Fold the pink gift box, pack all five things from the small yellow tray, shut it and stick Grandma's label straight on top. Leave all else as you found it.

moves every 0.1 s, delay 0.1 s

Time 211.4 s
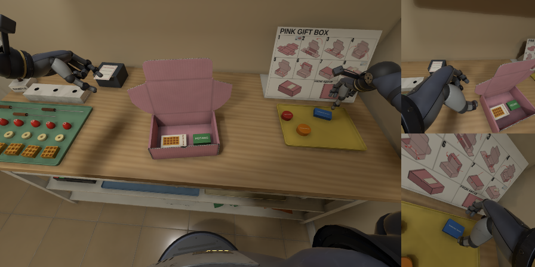C554 R641628386500600500538500592062t515508625i524585626m506585625r490540566l479539560e631571283 L429581356565576505508499400033t515486625i515421625m506456575r490460566l478461559e388595268 E492554

hold
hold
R499514499t500497500i500504500m500504500
R498527498
R498532498500501500500m500503500
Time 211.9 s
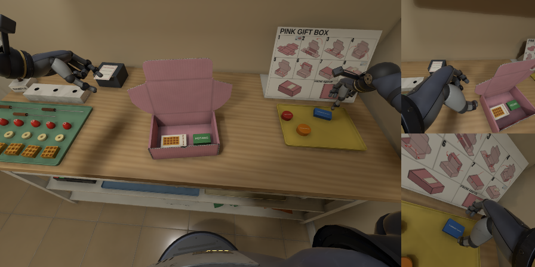C554 R641630385500600500538500592063t515508625i524586626m506586625r490540566l479539560e630572283 L429581356565576505508500400033t515486625i515421625m506456575r490460566l478461559e388595269 E492554

R499530498 L500500500
R499526498
R500520499
R499511500
R500504500
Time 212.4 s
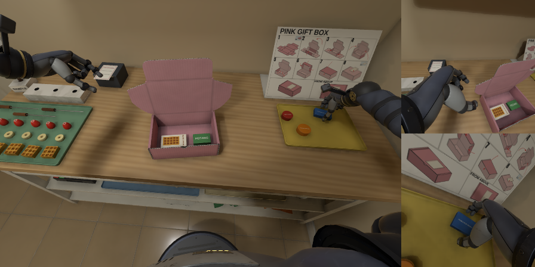C554 R640645385500600500539500592068t515505625i524589626m506589625r490540566l479539560e628577284 L429581356565576505508499400033t515486625i515421625m506456575r490460566l478461559e388595268 E492554

R500500500
hold
Rt500503500i500497500m500496500
Rt500504500i500496500m500495500
Rt500504500m500495500
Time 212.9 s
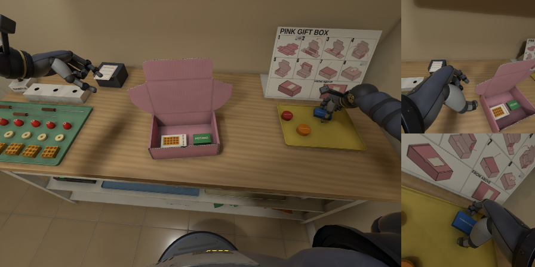C554 R640646385500600500539500592065t515507625i524587626m506587625r490540566l479539560e628578284 L429581356565576505508499400033t515486625i515421625m506456575r490460566l478461559e388595268 E492554

Rt500504500i500496500m500495500
Rt500504500i500496500m500495500
Rt500504500i500496500m500495500
Rt500504500i500495500m500495500
Rt500504500i500495500m500495500
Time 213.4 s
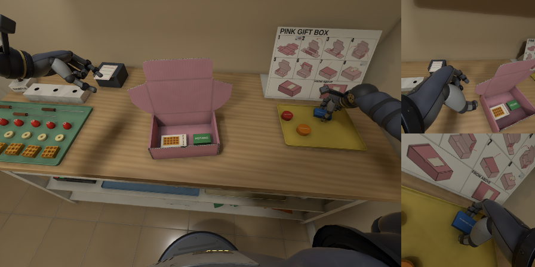C554 R640646385500600500539500592053t515513625i524581626m506579625r490540566l479539560e628578284 L429581356565576505508499400033t515486625i515421625m506456575r490460566l478461559e388595268 E492554

Rt500504500i500495500m500495500
Rt500504500i500494500m500495500
Rt500504500i500494500m500495500
Rt500499500i500494500m500500499
Rt500504499i500498499m500498499
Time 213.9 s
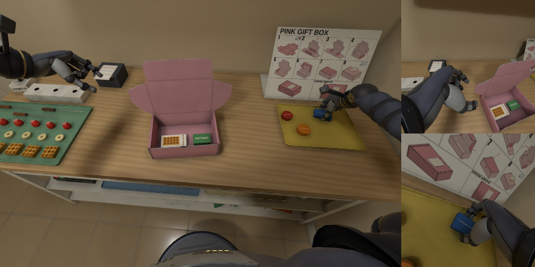C554 R640646385500600500539500592042t515516625i524573626m506573626r490540566l479539560e628578284 L429581356565576505508499400033t515486625i515421625m506456575r490460566l478461559e388595268 E492554

Rt500512498i499496499m500496499r500500498l500500498
Rt501519496i499494498m500492498r500500497
Rt501519497i499492499r500500497l501500497
Ri499491498m499490497r500500497
Rr500500497l501501497
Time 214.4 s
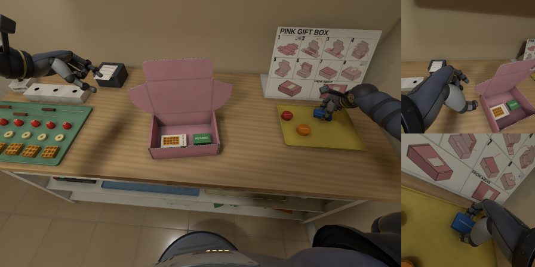C554 R640646385500600500539500592040t515518624i524573625m507573625r490540563l479539557e628578284 L429581356565576505508499400033t515486625i515421625m506456575r490460566l478461559e388595268 E492554

Ri499490498r500500497
Rt502518497r500500497l500500498
Rm500491498r500500497l500500498
R500497500
R500483500i499491499r500501498l500501498
R498467499
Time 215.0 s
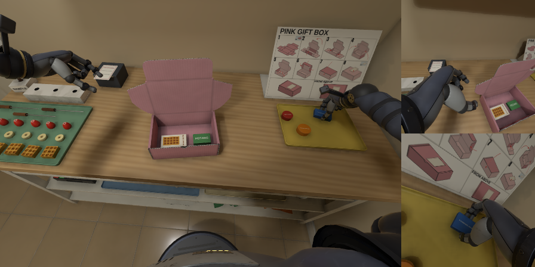C554 R640646385500600500539500592040t515518624i523572625m506572625r491540558l479540553e628578284 L429581356565576505508499400033t515486625i515421625m506456575r490460566l478461559e388595268 E492554

R488460495500499500500
R475463491500497500500t501518497r499501499l500501499
R462475487500496500500
R453487484499495500500e507488491
R449494482499495501500r500502499
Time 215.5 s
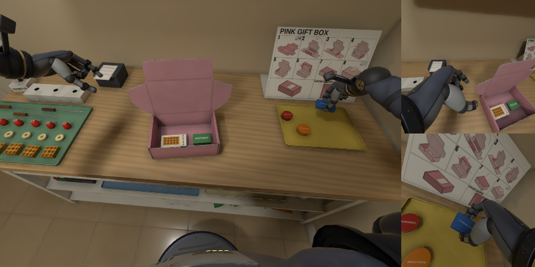C554 R631629381500600500536499593040t515518624i523572626m506572625r490541556l478542551e633570279 L429581356565576505508499400033t515486625i515421625m506456575r490460566l478461559e388595269 E492554

R449494482500495501500
R449494481500495500500
R449493482499495500500
R449494482499495501500
R449494482499495501500
